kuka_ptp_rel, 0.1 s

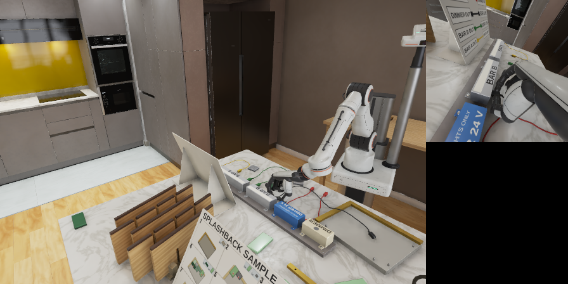R joints 8 29 101 -73 69 125, 630 -254 26, 26 -18 -95, -40 -91 7, 0, tips 23 51 154, 29 80 157, 9 64 89, -14 61 79, -32 59 72. Torso joints 491. Base. Camera 1623 164 795, -72 -57 -40, -60 80 -4

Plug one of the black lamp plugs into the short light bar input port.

GRIP(1.6)
SET_thumb({thumb_x 0.4, thumb_y -1.0, thumb_z -0.1})
SET_index({index_x 0.1, index_y 1.7, index_z -0.3})
